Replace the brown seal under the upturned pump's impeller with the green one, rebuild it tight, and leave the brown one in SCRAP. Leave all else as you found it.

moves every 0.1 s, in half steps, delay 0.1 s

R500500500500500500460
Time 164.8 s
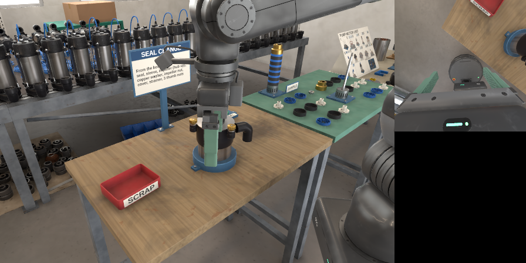C529 R508569358500600500516500599110e594477355

R504492508500514500460
R508478522500538500460
R513474546500566500500
R519482572500590500460
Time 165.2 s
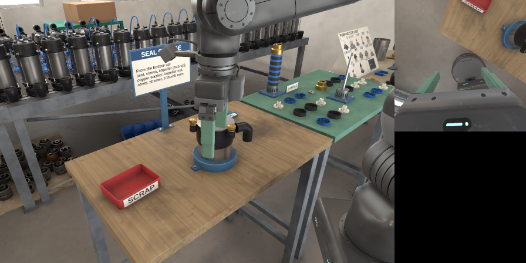C529 R508566361500600500534500594091e595477355

R523494588500604500460
R526504594500608500474
R526512594500610500500
R526518594500610500500
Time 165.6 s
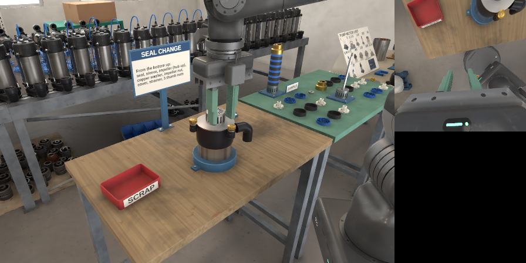C529 R513566380500600499590500544035e597476356

R524520594502610498500
R524524594502612498500
R522528592502612500500
R525530590502610500500
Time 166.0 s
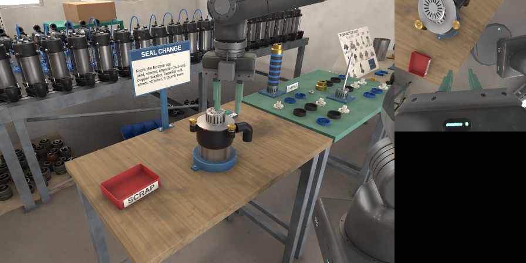C529 R518570400500600499593500464035e594477359

R525534588502610500500
R523540586502610500500
R519544576500604500500
R515548562500592500500
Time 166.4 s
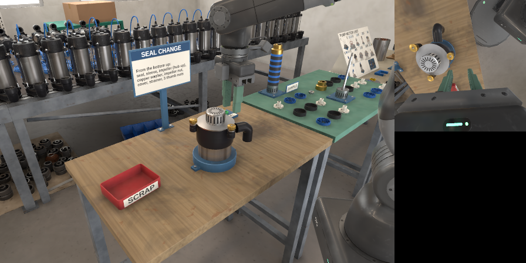C529 R523578419500600499537499407035e587478364

R511544542502568498500
R506534520502540498500
R502520504502518500500
hold
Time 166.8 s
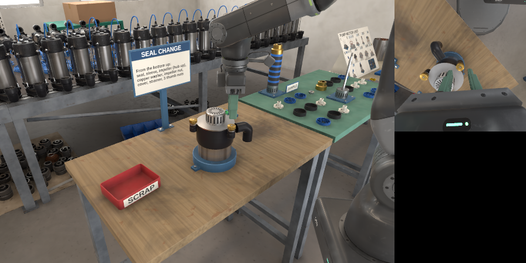C529 R525587427500600499495499400035e581479371

hold
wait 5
R502498498
hold
hold
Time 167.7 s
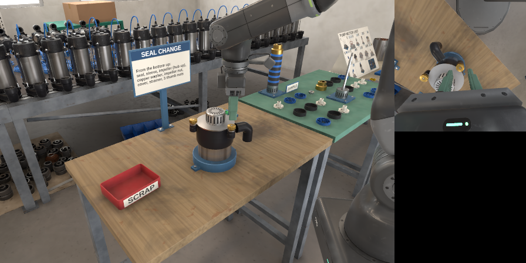C529 R525587427500600500494500400035e580480371

R500502498
R502514498
R502528498
R502536498
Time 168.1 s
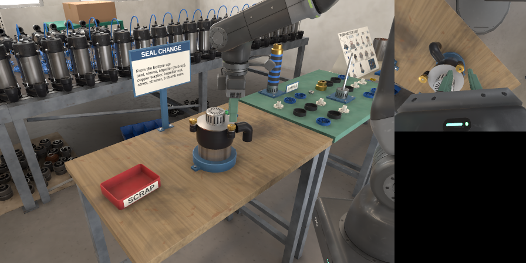C529 R525589426500600500494500400035e580480371

R502536498
R502530498
R500520498
R500508498
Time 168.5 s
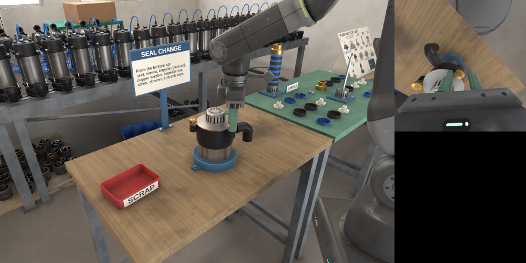C529 R526596426500600500494500400035e576481373

R502502498
hold
hold
R500498500500500500464
hold
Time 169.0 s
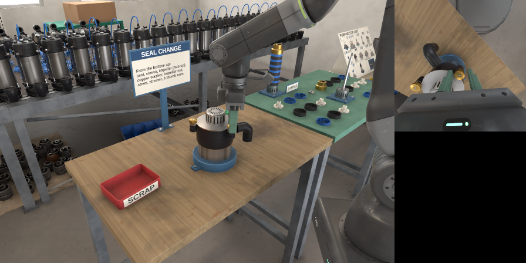C529 R526597426500600500494500400035e576481374

hold
R502500498
hold
hold
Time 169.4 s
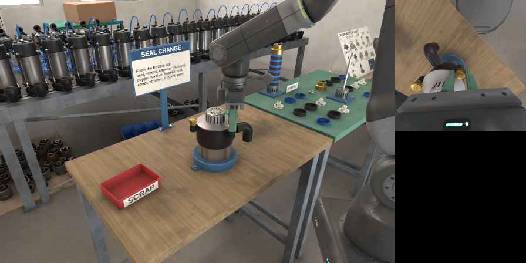C529 R525597427500600500494500400024e576481374

R502500496500492500500
R502500496500452500500
R502500496500408500500
R502500496500386500500
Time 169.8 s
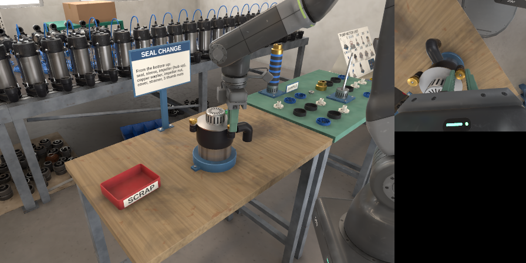C529 R525597427500600500517500402023e576481374

R502500496500382500500
R502500496500380500500
R502500494500380500500
R502500494500380500500
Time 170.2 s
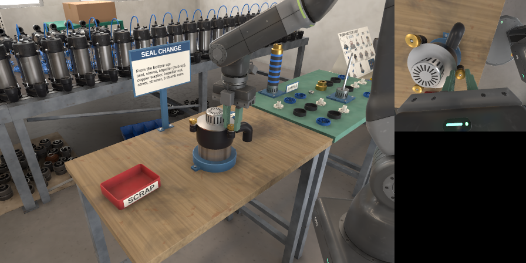C529 R525597427500600500586500450023e576481374

R502500494500382500500
R502500494500382500500
R504500494500380500500
R504500494500380500500
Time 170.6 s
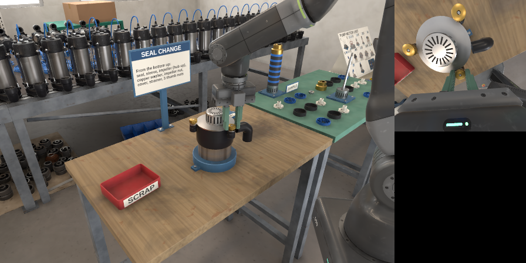C529 R525597427500600500594500533023e576481374

R504500494498380500500
R504500494498380498500
R504500494500382498500
R504500494500382500500
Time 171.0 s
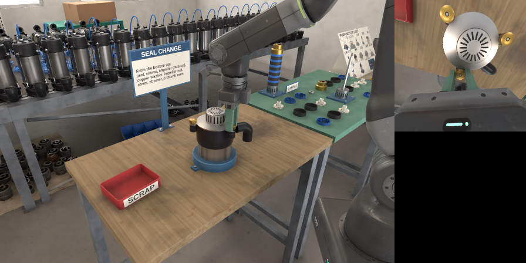C529 R525597427500600500535500594023e576481374

R506500496500380500500
R506500496500380498500
R506500496500380498500
R504500496500380500500
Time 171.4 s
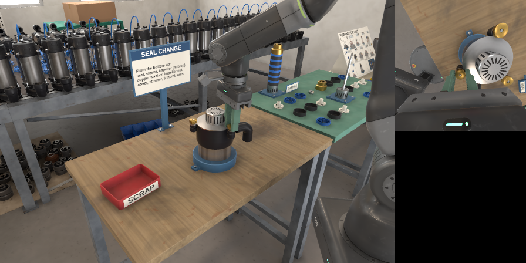C529 R525597426500600500451500587023e576481374

R504500498500382500500
R504500498500382500500
R504500498500380500500
R504500498500380500500
